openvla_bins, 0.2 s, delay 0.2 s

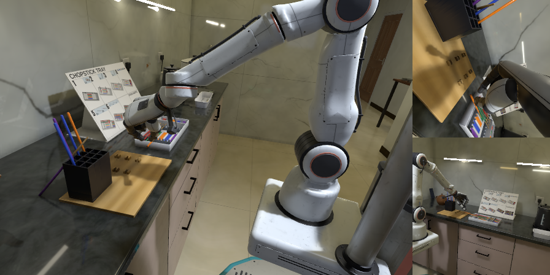R -217 -1 840, -6 52 85, -100 -8 -3, 3, tips 21 49 176, 22 84 178, 9 62 106, -14 57 94, -30 56 84. Base. Camera 1309, 9 -90 -42

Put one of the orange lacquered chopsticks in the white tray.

129 133 133 128 128 128 3 128 128 128 128 127 128 128 128 128 128 128 128 128 128 128 128 128 128
